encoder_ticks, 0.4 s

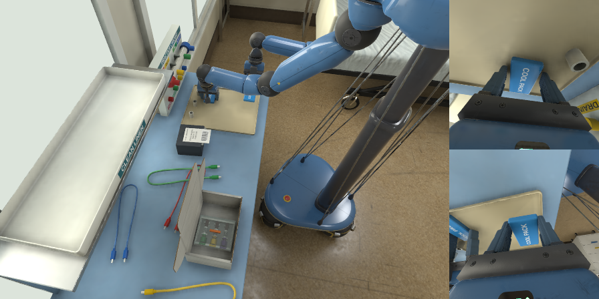R joints -26 22 74 20 -96 -90, 483 65 911, -16 30 -94, -88 -47 0, 55. L joints 7 30 51 19 -74 -70, 638 213 861, 17 -30 -94, 86 51 0, 68. Torso joints 786. Base. Camera -78 983 1860, 36 -45 -81, -78 -63 1
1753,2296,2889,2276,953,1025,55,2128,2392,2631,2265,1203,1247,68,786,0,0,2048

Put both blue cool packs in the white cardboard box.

1754,2296,2889,2277,953,1024,50,2146,2375,2660,2266,1186,1233,68,786,0,0,2048
